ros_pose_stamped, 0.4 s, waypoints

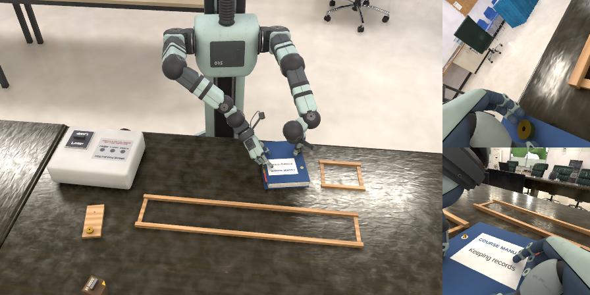R 554 138 45, 0 65 -76, 100 1 1, 35, tips 16 7 105, 14 73 106, 5 37 62, -8 34 54. L 514 253 50, 0 0 -100, 90 -44 0, 35, tips 13 -15 105, 21 -63 105, 5 -63 105, -8 -34 54. Base. Camera 1609 -94 1170, -71 3 -71, 5 100 0
right_pose: {position: {x: 0.5541, y: 0.1376, z: 0.0445}, orientation: {x: -0.660, y: -0.669, z: -0.245, w: 0.240}}
right_gripper: {position: 0.0351}
right_thumb: {thumb_x: 0.0160, thumb_y: 0.0070, thumb_z: 0.1047}
right_index: {index_x: 0.0143, index_y: 0.0728, index_z: 0.1058}
right_middle: {middle_x: 0.0054, middle_y: 0.0366, middle_z: 0.0615}
right_ring: {ring_x: -0.0083, ring_y: 0.0343, ring_z: 0.0539}
left_pose: {position: {x: 0.5139, y: 0.2534, z: 0.0498}, orientation: {x: 0.849, y: 0.528, z: 0.002, w: 0.001}}
left_gripper: {position: 0.0353}
left_thumb: {thumb_x: 0.0126, thumb_y: -0.0154, thumb_z: 0.1045}
left_index: {index_x: 0.0205, index_y: -0.0633, index_z: 0.1051}
left_middle: {middle_x: 0.0048, middle_y: -0.0631, middle_z: 0.1048}
left_ring: {ring_x: -0.0081, ring_y: -0.0336, ring_z: 0.0539}
base: {forward: 0.0000, left: 0.0000, turn_left: 0.000}

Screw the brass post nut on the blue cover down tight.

right_pose: {position: {x: 0.5518, y: 0.1373, z: 0.0345}, orientation: {x: -0.662, y: -0.670, z: -0.235, w: 0.242}}
right_gripper: {position: 0.0385}
right_thumb: {thumb_x: 0.0122, thumb_y: 0.0039, thumb_z: 0.1045}
right_index: {index_x: 0.0123, index_y: 0.0740, index_z: 0.1057}
right_middle: {middle_x: 0.0054, middle_y: 0.0366, middle_z: 0.0617}
right_ring: {ring_x: -0.0082, ring_y: 0.0343, ring_z: 0.0533}
left_pose: {position: {x: 0.5142, y: 0.2542, z: 0.0484}, orientation: {x: 0.762, y: 0.648, z: 0.002, w: 0.000}}
left_gripper: {position: 0.0355}
left_thumb: {thumb_x: 0.0131, thumb_y: -0.0154, thumb_z: 0.1045}
left_index: {index_x: 0.0195, index_y: -0.0632, index_z: 0.1051}
left_middle: {middle_x: 0.0056, middle_y: -0.0634, middle_z: 0.1047}
left_ring: {ring_x: -0.0078, ring_y: -0.0333, ring_z: 0.0542}
